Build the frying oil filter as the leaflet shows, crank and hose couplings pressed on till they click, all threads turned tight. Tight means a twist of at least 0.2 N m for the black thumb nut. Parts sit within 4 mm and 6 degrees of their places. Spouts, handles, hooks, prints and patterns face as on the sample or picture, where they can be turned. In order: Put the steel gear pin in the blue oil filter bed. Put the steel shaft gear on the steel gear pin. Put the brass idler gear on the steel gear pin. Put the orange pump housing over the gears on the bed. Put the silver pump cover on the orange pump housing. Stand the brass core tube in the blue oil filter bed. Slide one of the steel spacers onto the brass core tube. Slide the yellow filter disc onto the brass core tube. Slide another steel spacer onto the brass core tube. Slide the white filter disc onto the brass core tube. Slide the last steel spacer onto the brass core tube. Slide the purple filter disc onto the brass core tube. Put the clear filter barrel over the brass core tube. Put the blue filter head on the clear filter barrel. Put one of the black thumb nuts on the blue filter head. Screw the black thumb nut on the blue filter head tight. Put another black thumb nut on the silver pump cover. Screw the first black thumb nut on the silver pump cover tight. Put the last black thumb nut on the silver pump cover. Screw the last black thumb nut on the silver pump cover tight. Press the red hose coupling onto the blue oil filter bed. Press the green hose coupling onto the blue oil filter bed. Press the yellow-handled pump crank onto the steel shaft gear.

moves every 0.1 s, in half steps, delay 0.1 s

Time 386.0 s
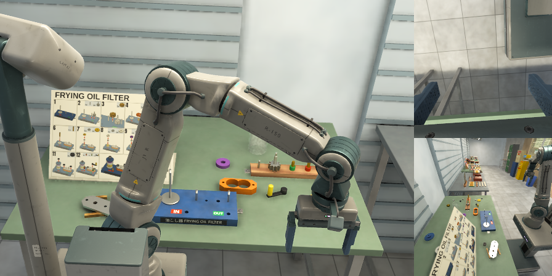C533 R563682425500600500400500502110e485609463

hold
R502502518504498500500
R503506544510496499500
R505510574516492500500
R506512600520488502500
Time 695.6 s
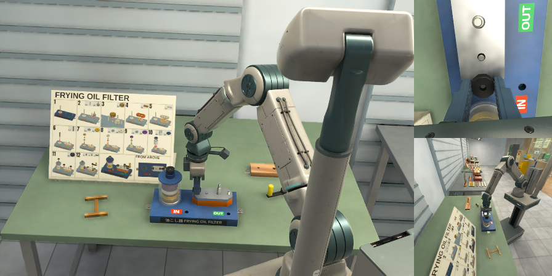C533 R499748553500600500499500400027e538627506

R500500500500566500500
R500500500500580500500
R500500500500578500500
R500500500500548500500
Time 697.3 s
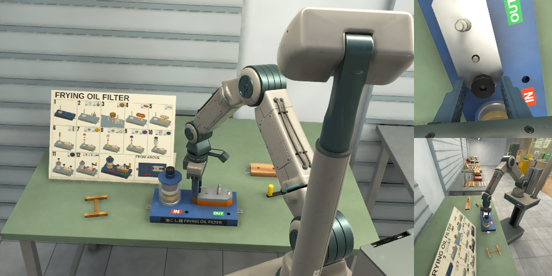C533 R499748553500600500493500400043e538627506

R500500500
hold
hold
R500500500500500500477
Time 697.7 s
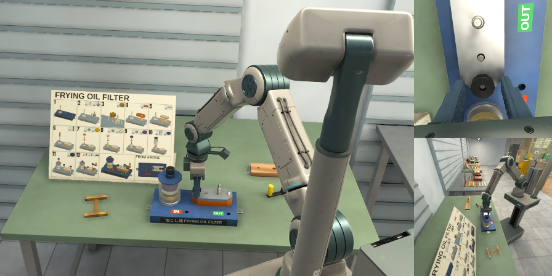C533 R499748553500600499500499400043e539627506

hold
hold
hold
R500500500500518500500
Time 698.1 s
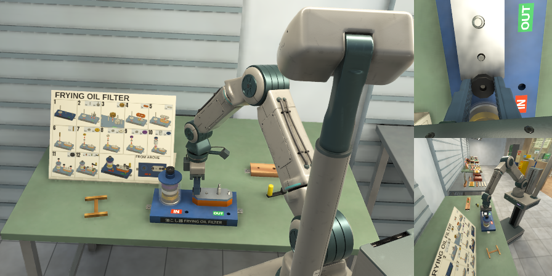C533 R499748553500600499500499400027e539627506

R500500500502552500492
R500500500502576500500
R500500500502582500500
R500500500502564500500
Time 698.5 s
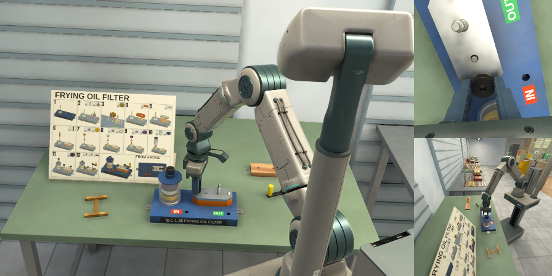C533 R499748553500600499460499408027e535626504

R500500500502530498500
R500500500502508498500
hold
hold
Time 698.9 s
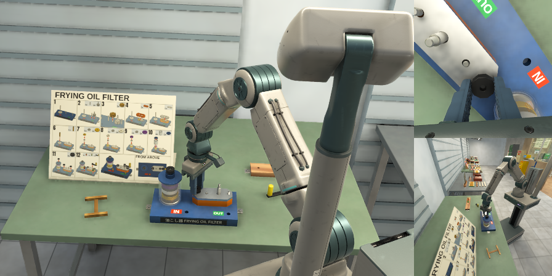C533 R499748553499600499441499419027e533626503

R500500500502500500516
hold
hold
hold
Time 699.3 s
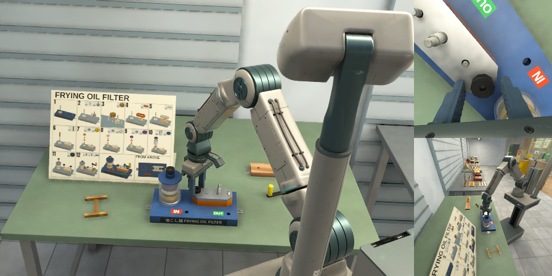C533 R499748553499600500441499419043e533626503

R500500500500480498500
R500500500500446500500
R502500500500424500500
R502500500500418500500
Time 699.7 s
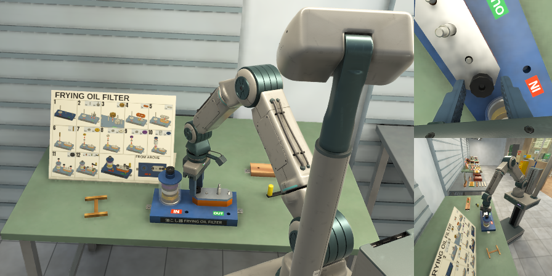C533 R499748553500600500464500407043e535626504

R500500500500436500500
R500500500500470500500
hold
hold
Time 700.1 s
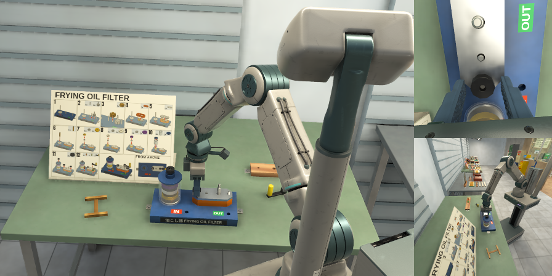C533 R499748553500600500500500400043e539627506

hold
R500500500500500500477
hold
hold
hold
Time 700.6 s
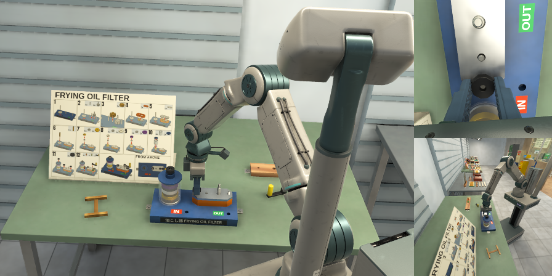C533 R499748553500600500500500400027e539627506

R500500498498520500500
R500500498500552500492
R500500500500576500500
R500500500500584500500
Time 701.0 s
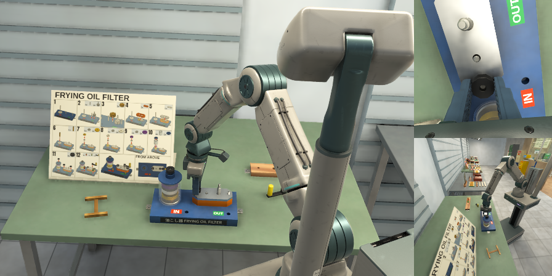C533 R499748553500600500475500403027e537627505

R500500500500564500500
R500500500500530500500
hold
hold
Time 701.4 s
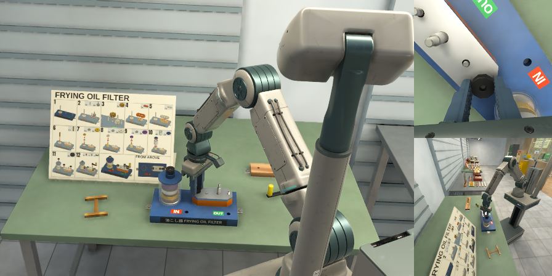C533 R499748553500600500441500419027e533626503

R500500500500500500516
hold
hold
hold
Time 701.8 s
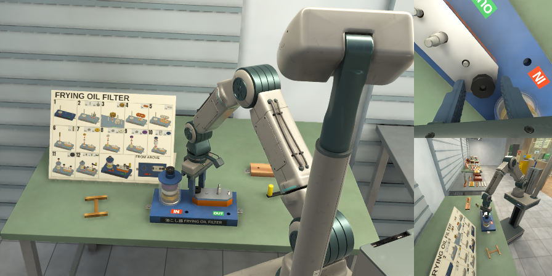C533 R499748553500600500441500419043e533626503

R500498500500494500500
R500498500500464500500
R500500500500434500500e515500508
R502502500500420500500
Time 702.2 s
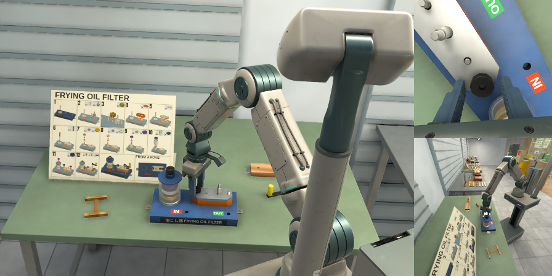C533 R499748553500600500464500407043e535626504

R502500500498422500500
R502500500498452500500
R500500500500484502500
hold
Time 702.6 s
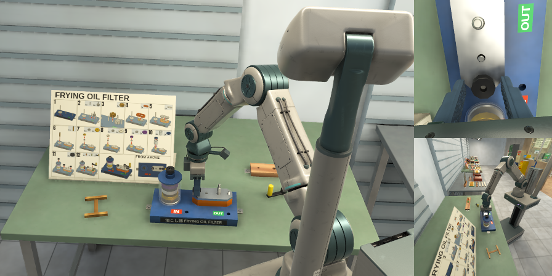C533 R499748553500600500500500400043e538627506

hold
R500500502500500500477
hold
hold
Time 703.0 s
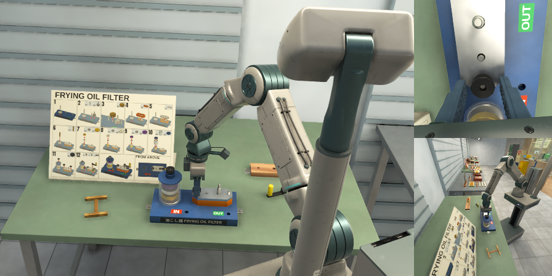C533 R499748553500600500501500400028e538627506

hold
R500500500500506500500
R500500500500536500492
R500500500500568498500
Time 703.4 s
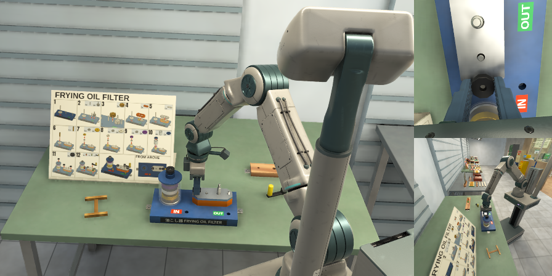C533 R499748553499600500489500401027e537627506

R500500500500580498500
R500500500500576498500
R500500500500548498500
hold
